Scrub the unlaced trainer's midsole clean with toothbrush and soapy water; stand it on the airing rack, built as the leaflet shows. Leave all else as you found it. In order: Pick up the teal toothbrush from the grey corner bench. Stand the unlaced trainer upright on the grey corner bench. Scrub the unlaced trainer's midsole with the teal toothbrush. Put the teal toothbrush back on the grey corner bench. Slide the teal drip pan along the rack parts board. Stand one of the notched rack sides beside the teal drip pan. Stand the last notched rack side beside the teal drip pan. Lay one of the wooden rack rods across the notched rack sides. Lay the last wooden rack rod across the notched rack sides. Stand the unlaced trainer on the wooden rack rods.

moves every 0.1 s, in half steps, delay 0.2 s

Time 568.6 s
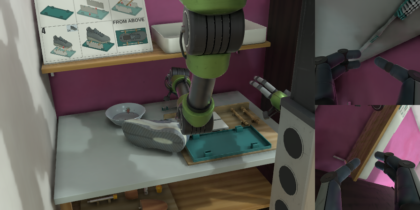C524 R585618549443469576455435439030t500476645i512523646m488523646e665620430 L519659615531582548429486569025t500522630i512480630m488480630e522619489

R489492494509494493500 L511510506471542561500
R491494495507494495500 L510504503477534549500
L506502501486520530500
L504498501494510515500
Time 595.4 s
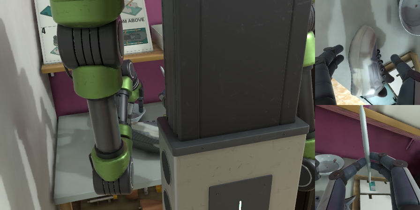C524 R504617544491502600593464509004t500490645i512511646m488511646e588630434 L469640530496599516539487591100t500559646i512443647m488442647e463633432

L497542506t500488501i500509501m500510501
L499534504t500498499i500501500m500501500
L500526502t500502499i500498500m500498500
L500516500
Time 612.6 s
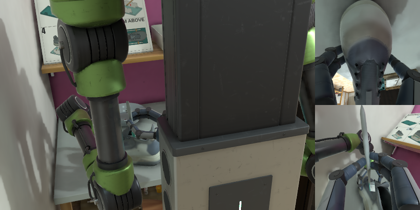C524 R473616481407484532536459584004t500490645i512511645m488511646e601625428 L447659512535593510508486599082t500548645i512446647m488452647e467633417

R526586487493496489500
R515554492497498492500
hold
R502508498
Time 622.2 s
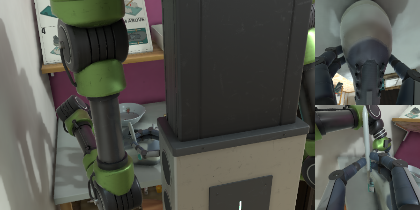C524 R473634481404497526526464590004t500490645i512512645m488511646e598625426 L447659512535593510508486599082t500549645i512447646m488452646e467633417

R476378553493506509500
R486386571501516508500
R492398588507522507500
R491428604512528504500
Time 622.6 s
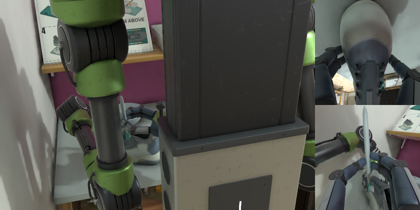C524 R467614487404492527528472592004t500490645i512512645m488511646e591629432 L447659512536593510508486599082t500549645i512447646m488452646e467633417

R490458616510528499500
R483496621507528493500
R477528622503524490500
R473552619496522487500
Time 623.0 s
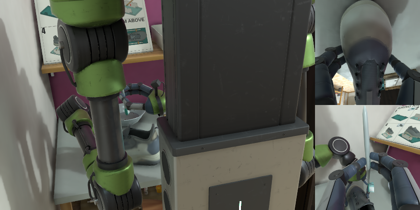C524 R465603504409488540541468585004t500490645i512512645m488511646e582631438 L447659512536593510508486599082t500549645i512447646m488452646e467633417

R471566617490520486500
R472566615482524487500
R473562617475528490500
R477554622468534496500
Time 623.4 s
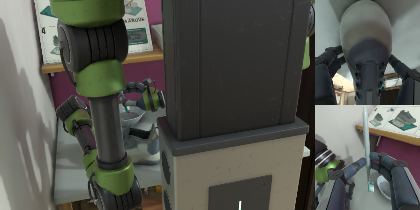C524 R461612525414496551549467581004t500490645i512512645m488511646e572633447 L447659512535593510508486599082t500549645i512447646m488452646e467633416

R478546626464538499500
R480536630464542501500
R480532630461544503500
R477530632463544503500
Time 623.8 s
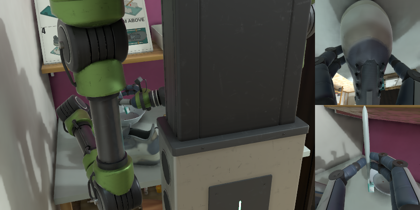C524 R457621546425508566563479575004t500490645i512512645m488511646e564633457 L447659512535593510508486599082t500549645i512447646m488452646e467633416

R476530630465544501500
R472530627470542500500
R471532619472538498500
R475536604476532499500
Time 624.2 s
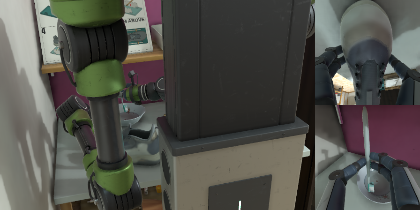C524 R453626566440521578578492562004t500490645i512512645m488511646e554630469 L447659512535593510508486599082t500549645i512447646m488452646e467633416

R480540584480526497500
R488546557
R496548532
R500548514
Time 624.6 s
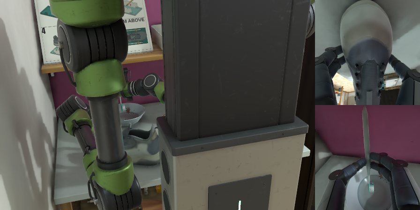C524 R449634587458534584589499545004t500490645i512512645m488511646e544624481 L447659512536593510508486599082t500549645i512447646m488452646e467633416

R501546504500502500500t500519490m500485493
R502542500
R502540498
R503532496
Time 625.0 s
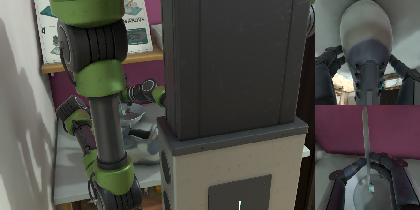C524 R448641590460536584590500543004t500490645i512512645m488511646e542622484 L447659512535593510508486599082t500549645i512447646m488452646e467633416

R503526496
hold
R500508498
hold
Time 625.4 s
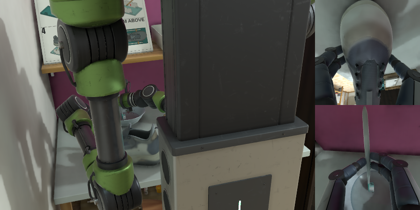C524 R449648590460536585590499543004t500490645i512512645m488511646e542622484 L447659512536593510508486599082t500549645i512447646m488452646e467633416

hold
hold
hold
R503500496
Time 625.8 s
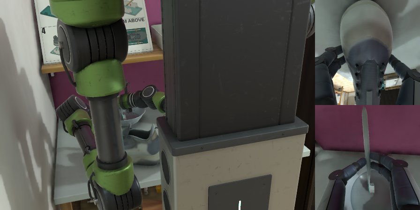C524 R448648590460535585590499543004t500490645i512512646m488511646e542622484 L447659512536593510508486599082t500549645i512447646m488452646e467633416

R503494496
R505486495
R505472495
R503456494
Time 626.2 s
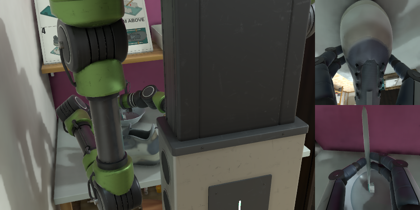C524 R448648590460536585590499543004t500490645i512512645m488511646e542622484 L447659512536593510508486599082t500549645i512447646m488452646e467633416

R501442494
R499432492500500498500
R497428481509496493500
R497432467518490484500
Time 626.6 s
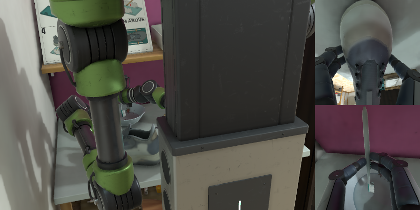C524 R449641589460536585590499543004t500490645i512512645m488511646e542623483 L447659512536593510508486599082t500549645i512447646m488452646e467633416

R497446449539480467500
R497456433555472453500
R502464411564464446500
R507464392564460448500
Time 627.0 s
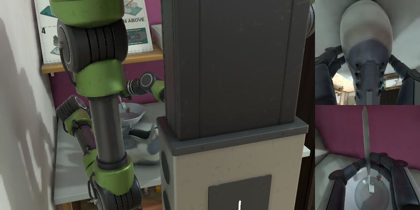C524 R448630583458529586586483548004t500490645i512512645m488511646e543624481 L447659512536593510508486599082t500549645i512447646m488452646e467633416

R517462381554460457500
R523460376545462470500
R530458375531466484500
R532456373521468495500
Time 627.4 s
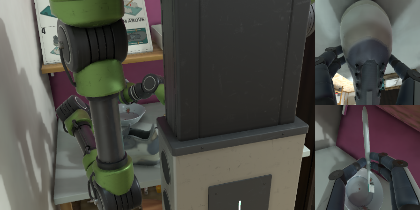C524 R449624566445513582564444552004t500490645i512512645m488511646e549628471 L447659512536593510508486599082t500549645i512447646m488452646e467633416

R534454373511468506500
R534454373504468513500
R534456375499466518500
R532458373499466524500
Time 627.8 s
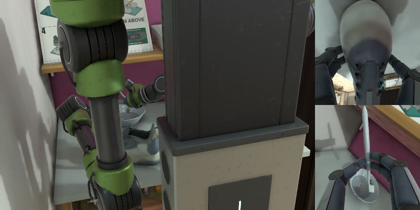C524 R454617545431505572552435555004t500490645i512512645m488511646e559632460 L447659512536593510508486599082t500549645i512447646m488452646e467633416

R530462373498466528500
R530466371502466531500
R528472371506466531500
R529480369508468529500
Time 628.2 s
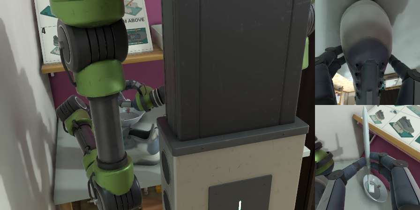C524 R459610524418496557548442565004t500490645i512512645m488511646e570633450 L447659512536593510508486599082t500549645i512447646m488452646e467633416

R529486369511468526500
R530496369513470520500
R532514373510470514500
R533536381505472505500
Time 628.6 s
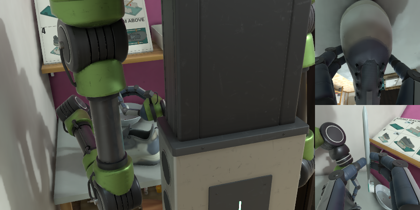C524 R463607502411481541544446571004t500490645i512512645m488511646e583631439 L447659512536593510508486599082t500549645i512447646m488452646e467633417

R533568406494478497500
R532594432485484492500t500519491m500484492
R532614456476490486500
R532620472472496484500
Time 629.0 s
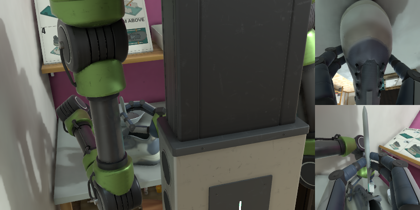C524 R469614483406478527535446577004t500490645i512512645m488511646e595628431 L447659512535593510508486599082t500549645i512447646m488452646e467633417

R529610484474500486500
R524590489477500489500
R515556494485500492500
hold
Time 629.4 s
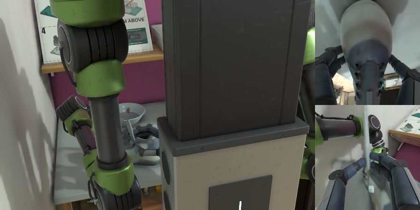C524 R474633479404489527529456585004t500490645i512512645m488511646e601625427 L447659512535593510508486599082t500549645i512447646m488452646e467633417

hold
hold
hold
hold
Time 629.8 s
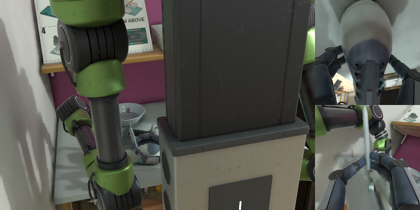C524 R475638478404494528528459587004t500490645i512512645m488511646e601624426 L447659512535593510508486599082t500549645i512447646m488452646e467633417

R502506512493506491500
R505514525482512481500
R506524543472520468500
R507528553467524461500
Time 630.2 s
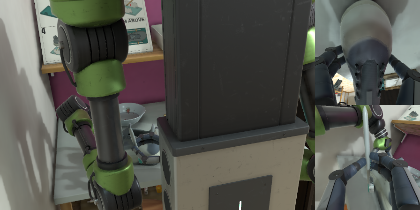C524 R475639479404497529528460587004t500490645i512512645m488511646e601624426 L447659512535593510508486599082t500549645i512447646m488452646e467633417

R508526558472516466500
R509518552481504477500
R508512542490496488500
R504508531497494494500
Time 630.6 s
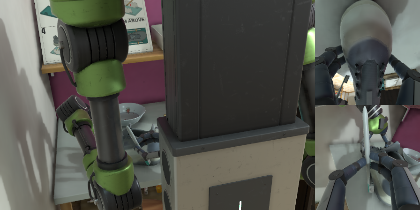C524 R476644488410520538530469590004t500490645i512512645m488511646e598626426 L447659512535593510508486599082t500549645i512447646m488452646e467633417

R495504523498506498500
R483500522500520498500
R471500516500534500500m500486493
R464498515502540500500
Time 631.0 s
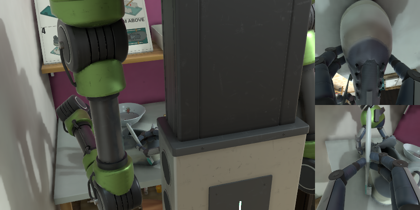C524 R476645494410525537529471591004t500490645i512512646m488509645e591628427 L447659512535593510508486599082t500549645i512447646m488452646e467633417

R456498512502532500500
R450498511504520501500t500520490m500488494
R448500511504508501500
R450500509504502499500
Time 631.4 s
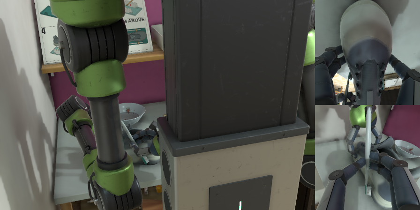C524 R471645496420526554546470583004t500489645i512512646m488509645e595628432 L447659512535593510507486599082t500549645i512447646m488453646e467633417

R459500506504500499500
R469500504
R488500502
R506498501
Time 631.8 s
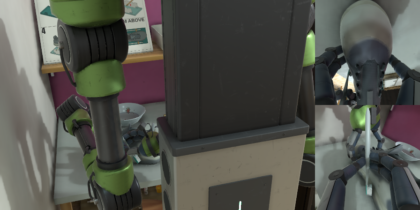C524 R463646497421525557548468581004t500489645i512512646m488509645e591630438 L447659512535593510506487599082t500549645i512447646m488453646e467633417

R524496499500498502500
R537496497497498504500
R547498495495496503500
R551498493496494501500
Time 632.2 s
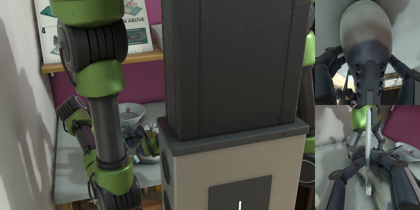C524 R464645497421525556548468582004t500489645i512512646m488509645e591630438 L447659512536593510507486599082t500549645i512447646m488453646e467633417

R554500491498482502500m500488495
R550500491500470502500
R542500492502462502500
R531498492502464502500
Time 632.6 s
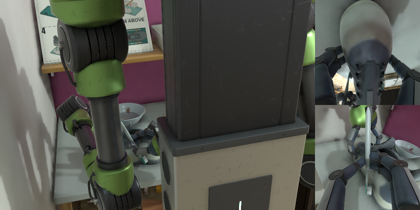C524 R472645496418526551543470585004t500489645i512512646m488509645e595628433 L447659512536593510506486599082t500549645i512447646m488453646e467633417

R512498498500484500500
R494498501500508500500
R477498505500530500500
R465498507502538500500
